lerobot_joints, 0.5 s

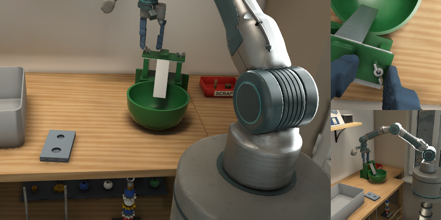R joints -31 51 66 0 63 26, 628 361 216, 0 1 -100, -9 100 1, 39. Torso joints 310. Base. Camera -701 149 741, 86 8 -50, 14 -99 9
{"j1.pos": -30.9, "j2.pos": 51.2, "j3.pos": 65.5, "j4.pos": 0.4, "j5.pos": 62.8, "j6.pos": 25.8, "grip.pos": 43, "t1.pos": 310.3, "forward.pos": 0.0, "left.pos": 0.0, "turn_left.pos": 0.0}

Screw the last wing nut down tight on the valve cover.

{"j1.pos": -27.9, "j2.pos": 52.0, "j3.pos": 63.9, "j4.pos": 0.3, "j5.pos": 63.6, "j6.pos": 22.8, "grip.pos": 43, "t1.pos": 310.3, "forward.pos": 0.0, "left.pos": 0.1, "turn_left.pos": 0.0}
